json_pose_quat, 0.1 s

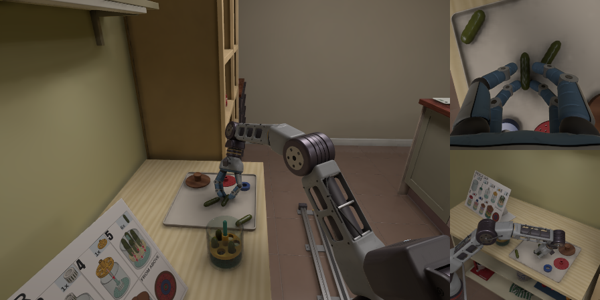R 912 -37 33, -22 45 -86, 89 46 1, 23, tips 18 -20 147, 18 19 147, -18 16 149, -18 -15 149. Base. Camera 271 539 626, 68 -60 -42, -67 -74 -3
{"arm": {"position": [0.912, -0.037, 0.033], "rotation": [0.221, -0.502, -0.824, -0.141], "gripper": 0.023, "thumb": [0.018, -0.020, 0.147], "index": [0.018, 0.019, 0.147], "middle": [-0.018, 0.016, 0.149], "ring": [-0.018, -0.015, 0.149]}, "base": [0.000, 0.000, 0.000]}

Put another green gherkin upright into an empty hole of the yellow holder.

{"arm": {"position": [0.895, -0.024, 0.051], "rotation": [0.195, -0.496, -0.837, -0.124], "thumb": [0.018, -0.019, 0.147], "middle": [-0.018, 0.010, 0.147], "ring": [-0.018, -0.009, 0.148]}}
